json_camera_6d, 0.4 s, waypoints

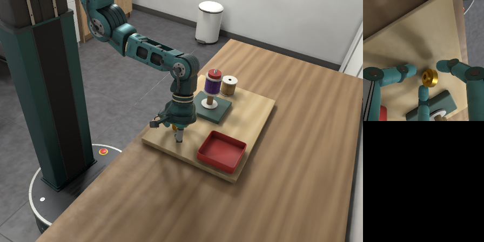R -15 24 1011, -12 45 88, -5 -89 45, 41, tips 0 -22 148, 28 16 152, -28 16 152. Base. Camera 1520, 9 -75 -65
{"arm": {"position": [-0.015, 0.024, 1.011], "rotation": [-0.992, -0.011, -0.129, -0.049, -0.892, 0.449], "gripper": 0.041, "thumb": [0.000, -0.022, 0.148], "index": [0.028, 0.016, 0.152], "middle": [-0.028, 0.016, 0.152]}, "base": [0.000, 0.000, 0.000]}

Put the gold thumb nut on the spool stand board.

{"arm": {"position": [-0.017, 0.026, 1.012], "rotation": [-0.992, -0.018, -0.126, -0.041, -0.890, 0.453], "gripper": 0.098, "thumb": [0.000, -0.069, 0.150], "index": [0.045, 0.026, 0.153], "middle": [-0.045, 0.026, 0.153]}, "base": [0.000, 0.000, 0.000]}
